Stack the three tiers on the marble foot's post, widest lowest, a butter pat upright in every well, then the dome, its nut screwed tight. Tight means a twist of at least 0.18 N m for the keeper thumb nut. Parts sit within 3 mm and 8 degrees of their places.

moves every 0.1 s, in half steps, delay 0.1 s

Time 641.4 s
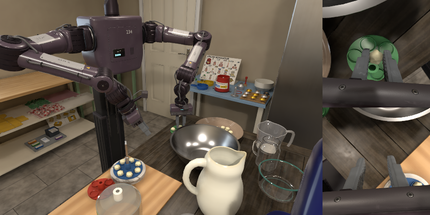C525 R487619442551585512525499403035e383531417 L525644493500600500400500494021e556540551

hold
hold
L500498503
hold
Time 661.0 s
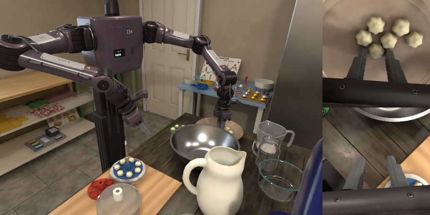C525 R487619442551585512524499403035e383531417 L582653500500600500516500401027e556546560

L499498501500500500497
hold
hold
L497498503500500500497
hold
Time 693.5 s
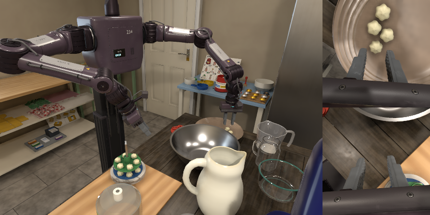C525 R487620442551585513525500403035e382534417 L594645503500600500400500501031e558536557

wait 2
L499496504
R500498503
L499498501
hold
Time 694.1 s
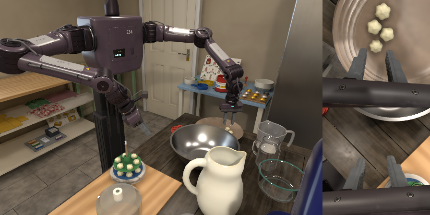C525 R487620442551585513524500403035e382534417 L594645503500600500400500501031e558536557

hold
L496516502
L497532500
L499532501
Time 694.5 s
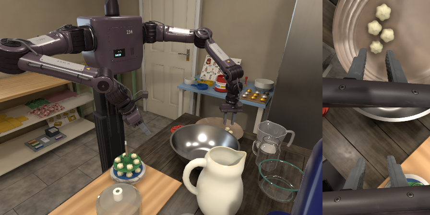C525 R487619442551585513524500403035e382534417 L594645503500600500400500501031e557537556

L499524501
L497514503
hold
hold
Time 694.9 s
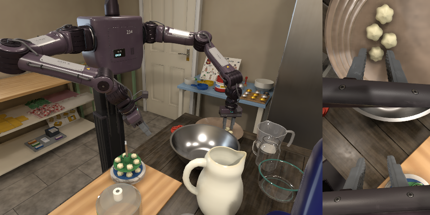C525 R487620442551585513524500403035e382534417 L594652503500600501400500501031e557541554

L497496500500502500497
L497498500500502500496
hold
hold
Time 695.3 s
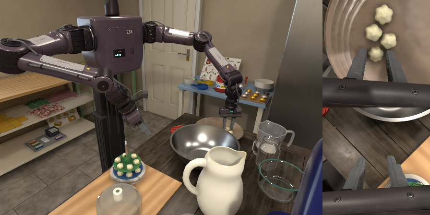C525 R487619442551585513524500403035e382534417 L594652503500600500400500502029e557541554

L499500501500500500497
hold
L497498503500500500497
hold
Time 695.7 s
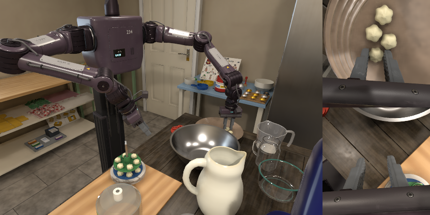C525 R487619442551585513524500403035e382534417 L594653503500600501400500502024e556541553

hold
hold
L496472502
L490450502500498500500
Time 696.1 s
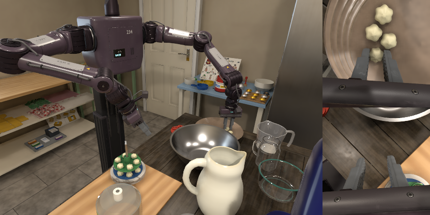C525 R487620442551585513524500403035e382534417 L593652503500600501400500502021e556541554

L466452504499494499500e508464524
L435468508500492500500e507474531
L410484509500488500500
L397496508500486500500
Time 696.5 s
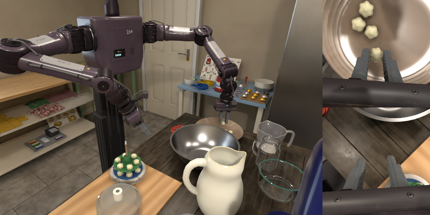C525 R487620442551585513524500403035e382534417 L584643504500600500400501497021e558534561

L393500506499486501500
L393502506499486501500
L391502508501486501500
L390502506501484501500
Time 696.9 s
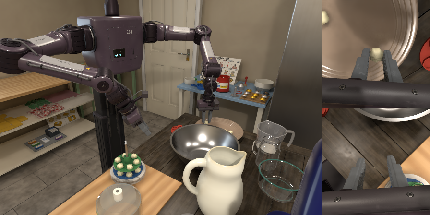C525 R487619442551585513524500403035e382534417 L560643505500600500401500486021e558534568

L391502508500484500500
L391502508500486500500e499510480
L393500506500486500500e499508469
L398500506499486501500
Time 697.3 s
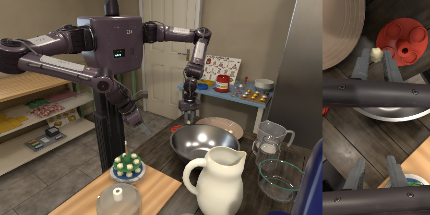C525 R487619442551585513524500403035e382534417 L536644506501600500403501474021e558537567

L418502505499490501500
L444500505500492500500
L470500502
L492500503
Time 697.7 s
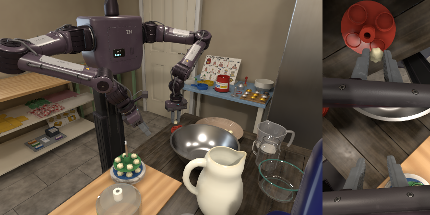C525 R487620442551585513524500403035e383534417 L521644507501600500405500467021e558540561

hold
hold
hold
hold
hold
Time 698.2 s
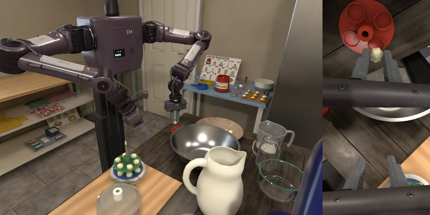C525 R487619442551585513524500403035e383534417 L520644507500600500406500467021e558540560

L501500501
hold
hold
hold
L497514503
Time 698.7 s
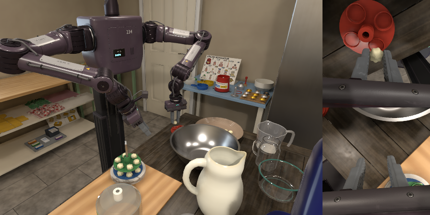C525 R487620442551585513524500403035e383534417 L520644507500600500406500467021e558540560

L497528503
L500530503
L500526503
L500522503
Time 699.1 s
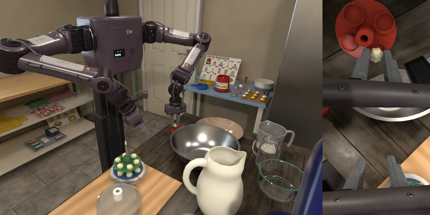C525 R487620442551585513524500403035e383534417 L520650507500600500406500467021e557543560

L499516501500500500506
L499508501
hold
hold
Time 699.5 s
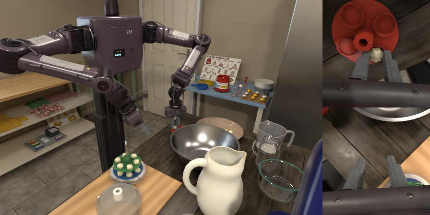C525 R487619442551585513524500403035e383534417 L520653507500600500406500467025e557545559

hold
hold
L500476503
L507454501500500500503
L531454496500496500500
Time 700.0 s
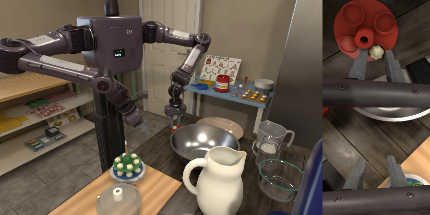C525 R487620442551585513524500403035e383534417 L520650507500600500406500467030e557544559

L558468494500492500500
L582484492500490500500
L596496488500490500500
L600500487500490500500e502488507
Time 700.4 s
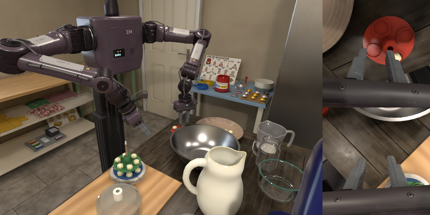C525 R487619442552585513524500403035e383534417 L535644505500600500408500461030e558539565

L600500487500490500500e501486499
L600500487500490500500
L597502487500488500500
R497500503 L597500487499488499500
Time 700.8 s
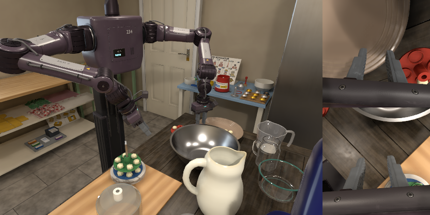C525 R487619442551585513524500403035e383534417 L558645502500600500411500454030e558537566

L597500487499490499500
L596500488500490500500
L592500490500490500500
L573500492500492497500
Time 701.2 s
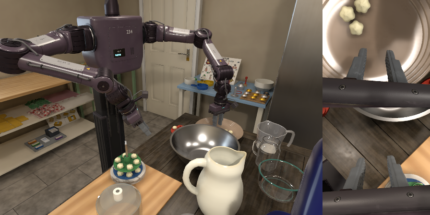C525 R487620442551585513524500403035e382534417 L580645499499600500415499447030e558538560

L547500494500494497500
L521498498
hold
hold
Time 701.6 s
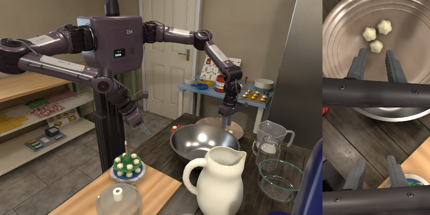C525 R487620442551585513524500403035e382534417 L589645497500600500417500444030e557539555

hold
L499516501
L499532501
L497532503
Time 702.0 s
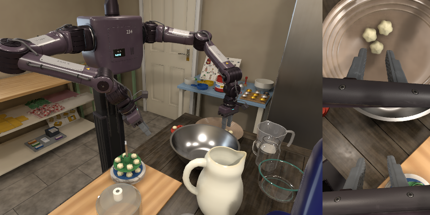C525 R487620442551585513524500403035e382534417 L589648498500600500417500444030e557540554

L497524500
L497512503
L497502503
hold
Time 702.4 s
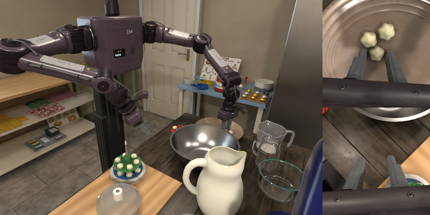C525 R487620442551585513524500403035e382534417 L589653498500600500417500444030e556543552

L497498500500500500497
L497500500500500500496
hold
hold
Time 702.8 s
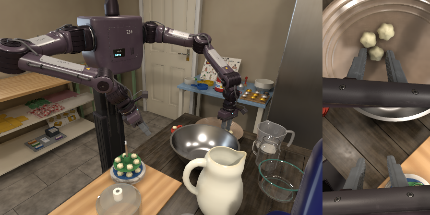C525 R487620442551585513524500403035e382534417 L589653497500600500417500444030e556543552

hold
L497498503500500500497
hold
L499498501500500500497
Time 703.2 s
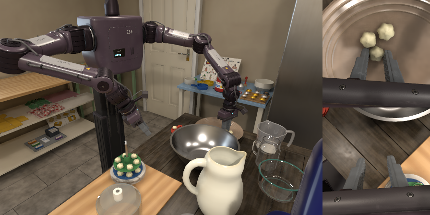C525 R487620442551585513524500403035e382534417 L589653497500600500417500444024e556543552

L499498501
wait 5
L497498503
hold
hold
L496474502
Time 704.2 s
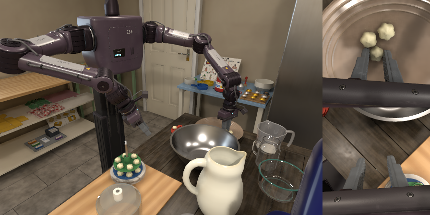C525 R487620442551585513524500403035e382534417 L589653497500600500417500444022e556543552

L492452503
L473452502500508500500
L448464500500516500500
L422480501500522500500
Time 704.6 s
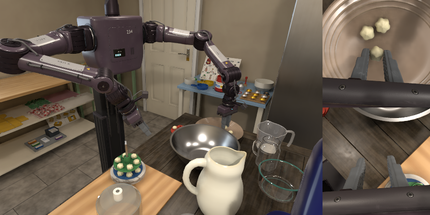C525 R487620442551585513524500403035e382534417 L586645497500600500416500446022e557539556

L404496500500528500500e503490511
L398502498500530500500e500492506
L398500498499530501500e500496500
L398502500500530503500
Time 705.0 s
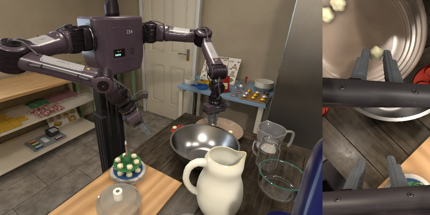C525 R487620442551585513524500403035e382534417 L567643497501600500407501464022e558536561

L398502500501530501500
L397502499500530500500
L400500499500530500500
L401500500500528500500
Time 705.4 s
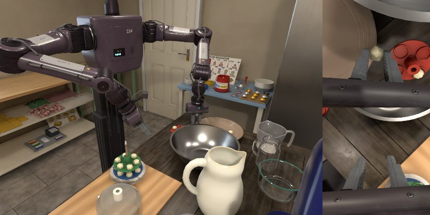C525 R487620442551585513524500403035e383533417 L544644496500600500401500487022e558536559

L405502499500526500500
R499498501 L426502500500522500500
L452500502499514501500
L476498502500506503500
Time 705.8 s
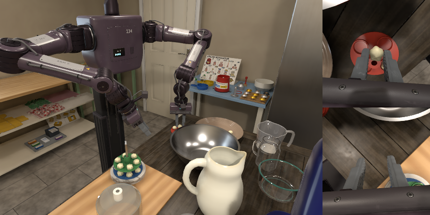C525 R487620442551585513524500403035e383533417 L524644496501600500400501507022e556538552

hold
L501500501500500500500
hold
L500502503
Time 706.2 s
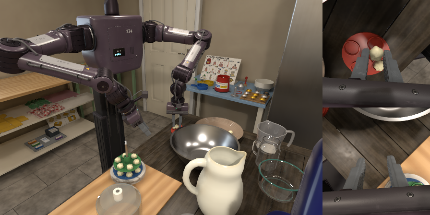C525 R487620442551585513524500403035e383533417 L522644496500600500400500510022e556538550

L500512503e498498490
L500524503e497508489
L501528501
L500528503
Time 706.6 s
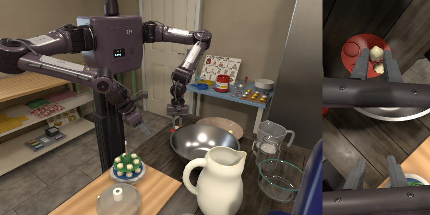C525 R487620442552585513524500403035e382534417 L522647496500600500400500510022e556539549

L499522501
L500516503499500499505
hold
hold
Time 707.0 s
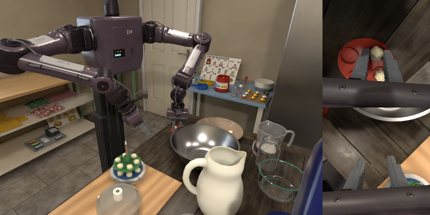C525 R487620442552585513524500403035e382534417 L522653496500600500400500510022e555542548

hold
L499500501
hold
hold
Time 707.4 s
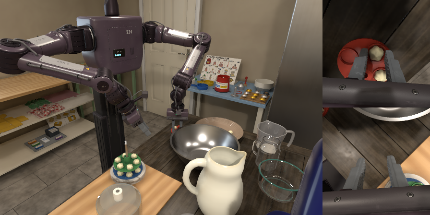C525 R487620442551585513524500403035e382534417 L522653496500600499400500510027e555542548

hold
L502474504
L507452504500498500503
L534456502500492500500
L562470501500484500500
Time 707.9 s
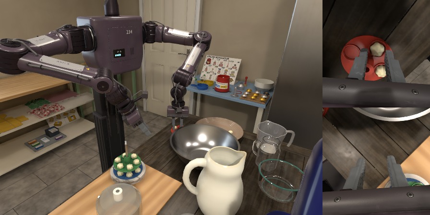C525 R487620442551585513524500403035e382534417 L523648496500600499400500509027e556540550

L586486501500480500500
L600496501500476500500
L605500502500474500500
L605502502500474500500
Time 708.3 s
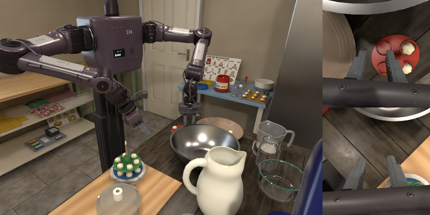C525 R487620442552585513524500403035e382534417 L538644496500600500400500497030e558536557

L602502502500476500500
L602500502500476500500e500500489
L603500501500474500500e497500483
L603500501500474497500e496504472
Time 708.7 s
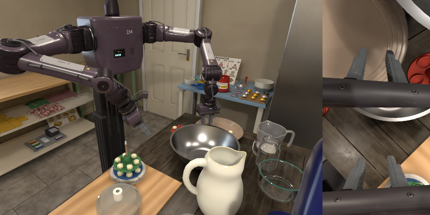C525 R487620442551585513524500403035e382534417 L564645496499600500403499475030e558536559

L600500501500476497500
L596500500500476500500
L574500500500482500500
L548498501500488497500
